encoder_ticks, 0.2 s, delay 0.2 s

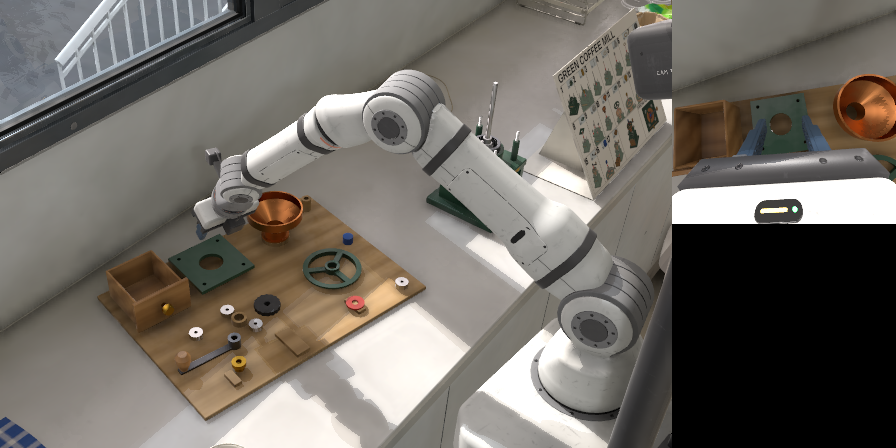R joints -14 52 82 -41 21 -119, 788 128 123, 52 -11 -84, -20 -98 1, 50. Torso joints 536. Base. Camera -281 953 1233, 52 -57 -64, -73 -69 2
1888,2640,2983,1579,2288,697,50,536,0,0,2048

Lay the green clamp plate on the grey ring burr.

1860,2722,2906,1609,2266,644,50,536,0,0,2048
